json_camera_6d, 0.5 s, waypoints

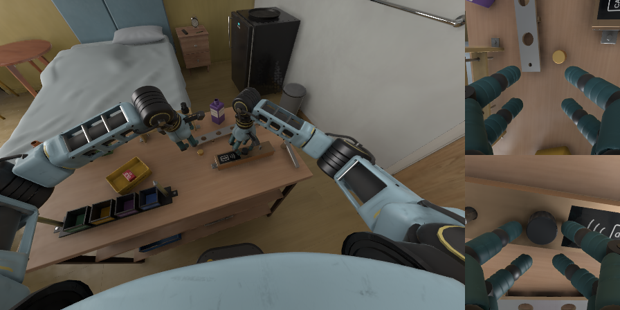R 42 -33 649, 0 57 82, -89 38 -26, 36, tips 19 -27 131, 19 25 131, -19 18 129, -19 -19 129. L -157 -68 556, 7 16 98, 33 93 -18, 41, tips 19 28 131, 19 -28 131, -19 -28 131, -19 28 131. Base. Camera 568, 0 -57 -82
{"right": {"position": [0.042, -0.033, 0.649], "rotation": [0.463, 0.727, -0.508, -0.886, 0.380, -0.264], "gripper": 0.036, "thumb": [0.019, -0.027, 0.131], "index": [0.019, 0.025, 0.131], "middle": [-0.019, 0.018, 0.129], "ring": [-0.019, -0.019, 0.129]}, "left": {"position": [-0.157, -0.068, 0.556], "rotation": [0.940, -0.341, -0.015, 0.333, 0.926, -0.177], "gripper": 0.041, "thumb": [0.019, 0.028, 0.131], "index": [0.019, -0.028, 0.131], "middle": [-0.019, -0.028, 0.131], "ring": [-0.019, 0.028, 0.131]}, "base": [0.000, 0.000, 0.000]}

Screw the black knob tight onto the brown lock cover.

{"right": {"position": [0.034, -0.015, 0.636], "rotation": [0.959, -0.233, 0.160, 0.283, 0.788, -0.547], "gripper": 0.034, "thumb": [0.018, -0.026, 0.131], "index": [0.019, 0.025, 0.131], "middle": [-0.019, 0.025, 0.131], "ring": [-0.019, -0.025, 0.131]}, "left": {"position": [-0.157, -0.068, 0.556], "rotation": [0.942, -0.337, -0.006, 0.330, 0.926, -0.184], "gripper": 0.041, "thumb": [0.019, 0.028, 0.130], "index": [0.019, -0.028, 0.131], "middle": [-0.019, -0.028, 0.131], "ring": [-0.019, 0.028, 0.131]}, "base": [0.000, 0.000, 0.000]}
